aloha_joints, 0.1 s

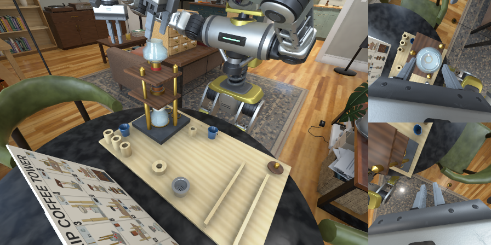R joints 127 69 -101 99 -73 112 -9, 386 -370 1104, 0 0 -100, 66 -75 0, 17. L joints 120 -1 -81 75 -63 85 2, 376 -144 1168, 6 -34 -94, -98 -18 0, 66. Torso joints 376. Base. Camera 792 312 1296, -61 -47 -64, -64 77 4
[2.092, -0.018, -1.410, 1.301, -1.106, 1.480, 0.038, 0.60, 2.216, 1.211, -1.754, 1.732, -1.270, 1.948, -0.163, 0.16, 0.376, 0.000, 0.000, 0.000]

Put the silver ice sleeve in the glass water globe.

[2.082, 0.056, -1.385, 1.315, -1.093, 1.538, -0.076, 0.60, 2.216, 1.209, -1.754, 1.731, -1.269, 1.948, -0.162, 0.16, 0.376, 0.000, 0.000, 0.000]
